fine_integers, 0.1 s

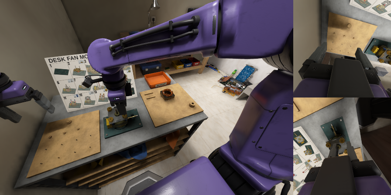R 391 -39 158, 0 0 -100, -98 22 0, 31. L 478 269 178, 0 0 -100, 0 -100 0, 94. Base. Head -23 46. Camera 125 -31 477, 64 -27 -72, -39 -92 0
39079,-3864,15820,19656,-24494,59,3064,47834,26889,17763,31416,-1,-8,9400,0,0,0,-4010,8014

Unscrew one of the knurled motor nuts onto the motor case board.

39279,-3662,12724,19676,-24479,69,3064,47821,26889,17772,31411,-2,-6,9400,-18,0,0,-4001,8015
